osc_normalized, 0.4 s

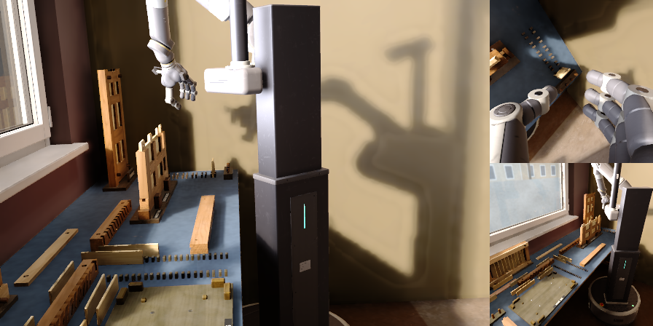R 566 51 370, 35 -45 -82, 23 -81 54, 42, tips 0 -34 176, 30 31 179, 0 32 178, -30 31 178. Base. Camera -1325 981 529, 82 -53 -21, -55 -83 -4

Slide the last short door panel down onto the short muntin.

[0.193, -0.133, 0.013, -0.170, 0.049, 0.415, 0.44, 0.000, 0.000, 0.000, 0.000, 0.000, 0.000, 0.000, 0.000, 0.000, 0.000, 0.000, 0.000, 0.000, 0.000, 0.000]
